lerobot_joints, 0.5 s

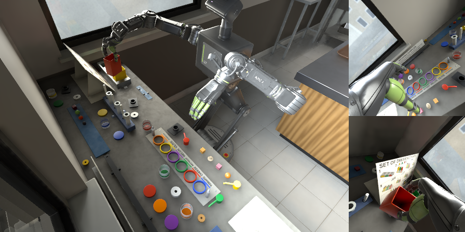R joints 110 45 -96 81 65 -105 93, 570 -359 274, 0 -1 -100, 42 -91 1, 53, tips 16 10 124, 24 78 125, 7 78 125, -10 43 56, -22 42 50. L joints 120 73 -82 114 89 -92 40, 425 333 346, 0 -1 -100, -100 1 0, 96, tips 15 12 123, 21 -106 124, 4 -106 125, -13 -107 122, -28 -104 102. Torso joints 457. Base. Camera 868 787 962, -38 -57 -73, -84 55 1
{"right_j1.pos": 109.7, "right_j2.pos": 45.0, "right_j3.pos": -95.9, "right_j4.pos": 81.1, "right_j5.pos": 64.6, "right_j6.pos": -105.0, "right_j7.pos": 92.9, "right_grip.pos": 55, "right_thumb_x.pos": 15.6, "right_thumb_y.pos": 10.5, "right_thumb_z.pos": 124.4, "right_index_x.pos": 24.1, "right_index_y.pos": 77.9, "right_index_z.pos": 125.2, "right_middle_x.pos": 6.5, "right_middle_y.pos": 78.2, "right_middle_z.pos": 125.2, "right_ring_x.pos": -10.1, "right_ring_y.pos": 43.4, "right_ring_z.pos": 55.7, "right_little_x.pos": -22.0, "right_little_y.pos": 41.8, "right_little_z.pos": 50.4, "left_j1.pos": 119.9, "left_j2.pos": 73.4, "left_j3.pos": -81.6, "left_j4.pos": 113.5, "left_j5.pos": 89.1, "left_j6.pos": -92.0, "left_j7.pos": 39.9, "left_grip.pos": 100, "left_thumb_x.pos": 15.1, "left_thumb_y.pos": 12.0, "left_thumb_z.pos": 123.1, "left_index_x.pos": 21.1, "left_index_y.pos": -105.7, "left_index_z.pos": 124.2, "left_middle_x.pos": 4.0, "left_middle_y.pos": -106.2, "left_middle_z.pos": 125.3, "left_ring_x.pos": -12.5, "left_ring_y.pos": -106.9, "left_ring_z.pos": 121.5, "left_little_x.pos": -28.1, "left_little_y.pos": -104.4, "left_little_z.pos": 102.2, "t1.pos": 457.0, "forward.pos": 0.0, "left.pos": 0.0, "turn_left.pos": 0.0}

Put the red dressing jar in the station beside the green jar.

{"right_j1.pos": 109.8, "right_j2.pos": 45.1, "right_j3.pos": -95.9, "right_j4.pos": 81.2, "right_j5.pos": 64.6, "right_j6.pos": -105.0, "right_j7.pos": 92.9, "right_grip.pos": 39, "right_thumb_x.pos": 16.3, "right_thumb_y.pos": 31.6, "right_thumb_z.pos": 121.6, "right_index_x.pos": 22.8, "right_index_y.pos": 65.8, "right_index_z.pos": 123.4, "right_middle_x.pos": 6.1, "right_middle_y.pos": 68.3, "right_middle_z.pos": 123.1, "right_ring_x.pos": -10.2, "right_ring_y.pos": 43.6, "right_ring_z.pos": 55.6, "right_little_x.pos": -21.6, "right_little_y.pos": 41.8, "right_little_z.pos": 50.3, "left_j1.pos": 120.0, "left_j2.pos": 73.3, "left_j3.pos": -81.5, "left_j4.pos": 113.6, "left_j5.pos": 89.1, "left_j6.pos": -92.1, "left_j7.pos": 39.9, "left_grip.pos": 100, "left_thumb_x.pos": 15.1, "left_thumb_y.pos": 12.0, "left_thumb_z.pos": 123.1, "left_index_x.pos": 21.1, "left_index_y.pos": -105.7, "left_index_z.pos": 124.2, "left_middle_x.pos": 4.0, "left_middle_y.pos": -106.2, "left_middle_z.pos": 125.3, "left_ring_x.pos": -12.5, "left_ring_y.pos": -106.9, "left_ring_z.pos": 121.5, "left_little_x.pos": -28.1, "left_little_y.pos": -104.4, "left_little_z.pos": 102.2, "t1.pos": 457.0, "forward.pos": -0.3, "left.pos": -0.4, "turn_left.pos": 0.0}
